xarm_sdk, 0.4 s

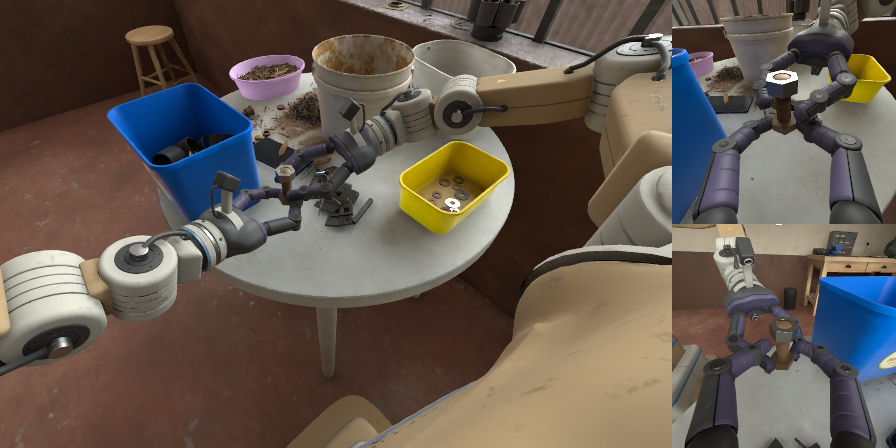R 429 -233 123, 22 95 -24, 97 -22 0, 28, tips 0 -23 146, 0 22 147. L 428 -222 99, 28 -91 -31, -96 -29 -1, 20, tips 0 19 145, 0 -17 145. Camera 108 -54 448, 49 -42 -76, -65 -76 0
right.set_servo_cartesian([428.9, -232.7, 122.9, -179.1, -76.4, 76.2])
right.set_gripper_position(188)
right.move_thumb(0.0, -22.7, 146.0)
right.move_index(0.0, 21.8, 146.6)
left.set_servo_cartesian([427.7, -222.4, 99.3, -177.6, -71.9, -75.3])
left.set_gripper_position(132)
left.move_thumb(0.0, 18.7, 144.9)
left.move_index(0.0, -17.5, 145.2)

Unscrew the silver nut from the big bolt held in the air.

right.set_servo_cartesian([429.1, -233.1, 131.5, -184.3, -60.7, 84.9])
right.set_gripper_position(283)
right.move_thumb(0.0, -29.2, 146.0)
right.move_index(0.0, 29.2, 146.6)
left.set_servo_cartesian([427.7, -222.2, 99.7, -177.6, -71.9, -75.2])
left.set_gripper_position(31)
left.move_thumb(0.0, -3.0, 134.9)
left.move_index(0.0, 13.4, 129.3)
